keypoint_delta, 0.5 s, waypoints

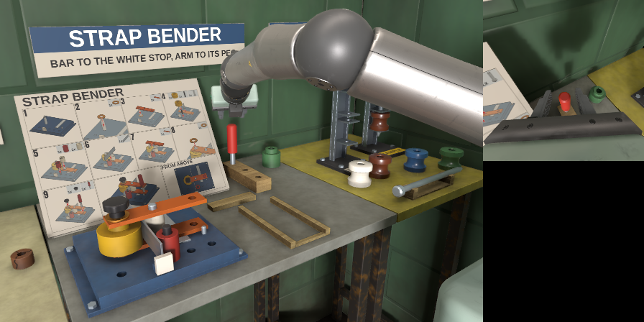R -31 224 1027, -10 59 80, 99 -1 13, 46. Camera 404, -1 33 94, 100 2 0

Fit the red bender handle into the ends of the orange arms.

R498547517500500500500500500
